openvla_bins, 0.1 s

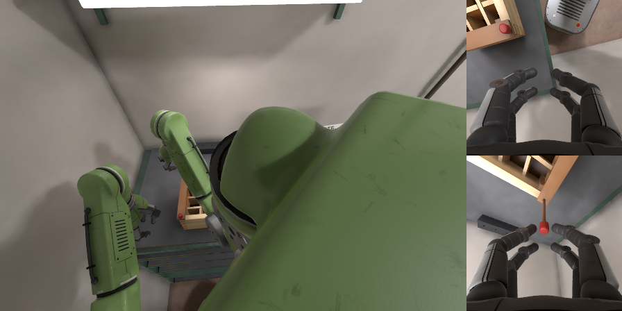R -219 22 723, -20 40 90, -81 45 -38, 23, tips 18 -19 146, 18 20 147, -18 19 146, -18 -18 147. L -287 229 607, 0 65 76, -17 75 -64, 22, tips 18 19 146, 18 -19 147, -18 -19 146, -18 18 146. Base. Head -64 49. Camera 810, 0 -65 -76

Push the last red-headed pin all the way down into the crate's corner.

128 127 127 128 128 128 43 128 128 128 128 128 128 128 128 128 128 128 128 128 128 128 128 128 128 45 128 128 128 128 128 128 128 128 128 128 128 128 128 128 128 128 128
